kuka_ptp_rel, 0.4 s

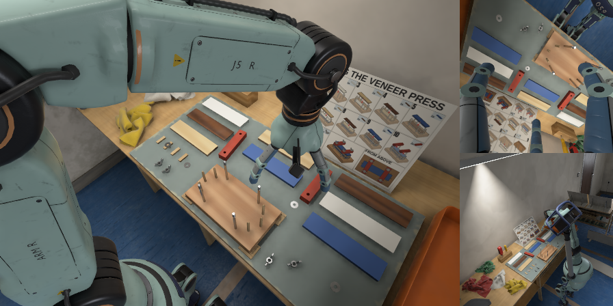R joints 22 2 102 3 67 -113, 382 -150 298, 0 0 -100, 0 100 0, 142, tips 0 -82 147, 71 41 147, -71 41 147. Torso joints 262. Base. Camera 92 -270 741, 43 43 -79, 64 -76 -7

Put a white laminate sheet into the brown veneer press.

PTP_REL {A1 0.78, A2 2.67, A3 -0.87, A4 0.19, A5 -1.70, A6 3.29}
GRIP(138.7)
SET_thumb({thumb_x 0.0, thumb_y 7.0, thumb_z 0.0})
SET_index({index_x -6.0, index_y -3.5, index_z 0.0})
SET_middle({middle_x 6.0, middle_y -3.5, middle_z 0.0})
